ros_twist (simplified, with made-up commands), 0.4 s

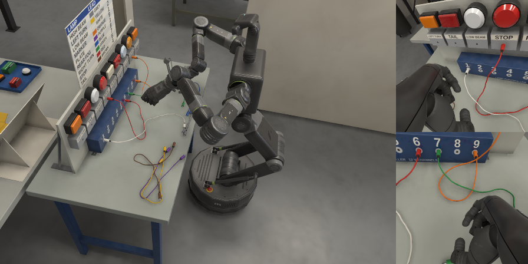R 382 21 77, 2 47 -88, 91 -38 -18, 11, tips 17 28 106, 17 66 108, 6 43 74, -10 40 66, -21 40 59. L 432 333 277, 23 -26 -94, -76 -65 0, 18, tips 17 -24 106, 17 -70 108, 7 -44 74, -10 -40 66, -21 -39 60. Base. Camera 57 1428 1299, 8 -68 -73, -98 -20 8

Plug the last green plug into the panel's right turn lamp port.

right_twist: {linear: {x: -0.085, y: -0.066, z: -0.078}, angular: {x: -0.07, y: -0.37, z: 0.85}}
right_gripper: {position: 0.012}
right_thumb: {thumb_x: 0.000, thumb_y: 0.000, thumb_z: 0.000}
right_index: {index_x: 0.000, index_y: 0.000, index_z: 0.000}
right_middle: {middle_x: 0.000, middle_y: 0.000, middle_z: 0.000}
right_ring: {ring_x: 0.000, ring_y: 0.000, ring_z: 0.000}
right_little: {little_x: 0.000, little_y: 0.000, little_z: 0.000}
left_twist: {linear: {x: 0.000, y: 0.000, z: 0.000}, angular: {x: 0.00, y: 0.00, z: 0.00}}
left_gripper: {position: 0.019}
left_thumb: {thumb_x: 0.000, thumb_y: 0.000, thumb_z: 0.000}
left_index: {index_x: 0.000, index_y: 0.000, index_z: 0.000}
left_middle: {middle_x: 0.000, middle_y: 0.000, middle_z: 0.000}
left_ring: {ring_x: 0.000, ring_y: 0.000, ring_z: 0.000}
left_little: {little_x: 0.000, little_y: 0.000, little_z: 0.000}
cmd_vel: {linear: {x: 0.000, y: 0.000}, angular: {z: 0.000}}
